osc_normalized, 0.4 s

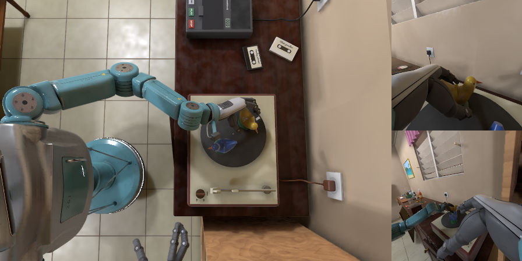R 459 -108 338, -17 79 -59, 93 33 17, 96, tips 15 -12 123, 21 106 124, 4 106 125. L 741 203 147, 61 -37 -70, -65 -74 -17, 67, tips 15 -5 125, 21 -87 126, 4 -86 126. Camera 558 76 1015, 1 11 -99, 100 -3 0

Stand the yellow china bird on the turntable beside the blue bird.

[0.000, 0.000, 0.000, 0.000, 0.000, 0.000, -1.00, 0.000, 0.000, 0.000, 0.000, 0.000, 0.000, 0.000, 0.000, 0.000, -0.043, 0.024, 0.057, 0.000, 0.000, 0.000, -0.51, 0.001, -0.008, 0.000, 0.000, 0.000, 0.000, 0.000, 0.000, 0.000]
